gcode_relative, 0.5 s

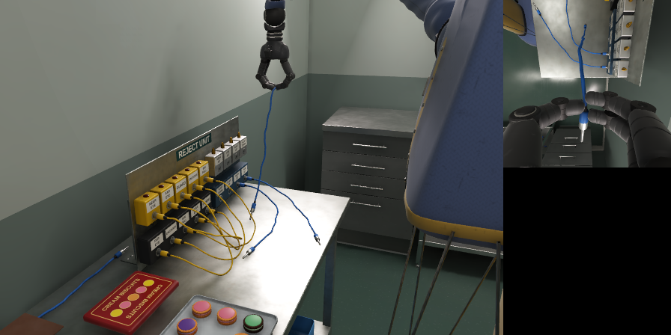R 698 -571 415, 0 -1 -100, 100 -6 0, 2, tips 0 -15 159, 15 6 160, -15 12 160. Base. Camera 150 938 689, 37 -86 -35, -92 -39 -2

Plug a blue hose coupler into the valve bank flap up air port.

G91 G1 X3.9 Y102.5 Z69.3 A0.4 B0.3 C0.0 S0.0
M100 (base) 0.0 0.0 -0.1
